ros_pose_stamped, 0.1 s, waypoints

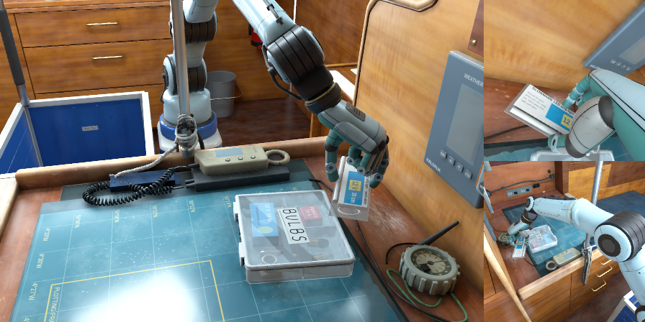R 490 -785 90, 0 0 -100, 88 -47 0, 36, tips 18 19 148, 18 91 149, 7 54 75, -12 51 67, -26 50 61. Camera 132 -1438 550, 18 84 -51, 98 -21 0
pose: {position: {x: 0.4897, y: -0.7847, z: 0.0897}, orientation: {x: -0.859, y: -0.512, z: -0.001, w: 0.002}}
gripper: {position: 0.0358}
thumb: {thumb_x: 0.0182, thumb_y: 0.0188, thumb_z: 0.1482}
index: {index_x: 0.0176, index_y: 0.0908, index_z: 0.1493}
middle: {middle_x: 0.0073, middle_y: 0.0540, middle_z: 0.0747}
ring: {ring_x: -0.0119, ring_y: 0.0511, ring_z: 0.0667}
little: {little_x: -0.0259, little_y: 0.0498, little_z: 0.0609}

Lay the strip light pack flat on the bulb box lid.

pose: {position: {x: 0.4466, y: -0.8012, z: 0.0933}, orientation: {x: -0.938, y: -0.347, z: 0.002, w: 0.003}}
gripper: {position: 0.0198}
thumb: {thumb_x: 0.0193, thumb_y: 0.0364, thumb_z: 0.1458}
index: {index_x: 0.0192, index_y: 0.0739, index_z: 0.1469}
middle: {middle_x: 0.0073, middle_y: 0.0530, middle_z: 0.0754}
ring: {ring_x: -0.0120, ring_y: 0.0513, ring_z: 0.0662}
little: {little_x: -0.0254, little_y: 0.0496, little_z: 0.0615}
